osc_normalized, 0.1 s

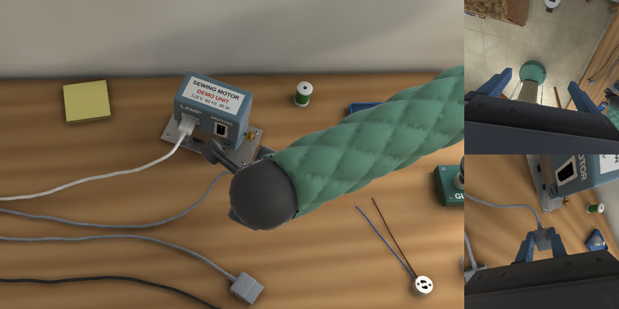R 403 -739 74, -7 -48 -87, -45 -77 46, 29. L 641 -34 562, 0 0 -100, 0 -100 0, 110. Camera 524 -326 954, -9 -47 -88, -100 7 6

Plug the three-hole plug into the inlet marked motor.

[0.034, 0.014, 0.022, -0.112, 0.047, 0.122, 1.00, 0.000, 0.001, 0.000, 0.000, 0.000, 0.000, -1.00]
